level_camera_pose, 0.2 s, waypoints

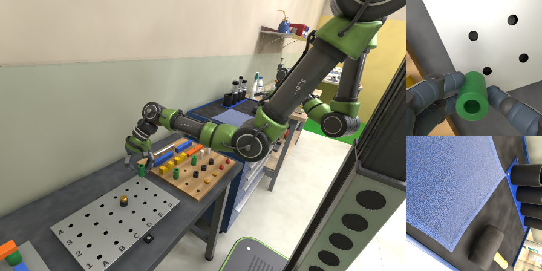R 383 345 1097, -33 67 67, -29 -74 60, 126, tips 0 -75 146, 12 74 147, -12 74 147. L -188 499 606, 4 100 2, -88 4 -48, 17, tips 0 18 145, 12 -17 147, -12 -15 146. Base. Camera 1439, 5 47 88, 99 -11 0
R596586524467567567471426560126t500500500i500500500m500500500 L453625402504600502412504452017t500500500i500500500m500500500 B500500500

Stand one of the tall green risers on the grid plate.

L449626399503600501414503450002t500491497i500509497m500507498
